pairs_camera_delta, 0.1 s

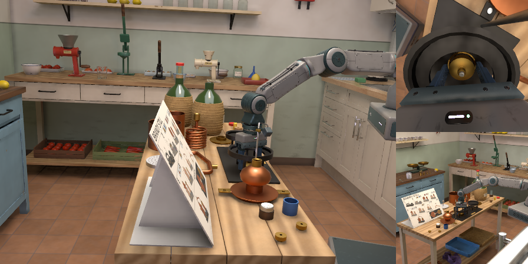R 183 119 1347, -4 97 24, -84 10 -53, 65. Base. Camera 1231, 5 -97 -25

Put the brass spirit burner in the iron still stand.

position x=+0 y=-1 z=+0 rotation rx=+0.0 ry=+0.0 rz=-0.1 grip=+5 | base forward=+0 left=+0 turn_left=+0.0
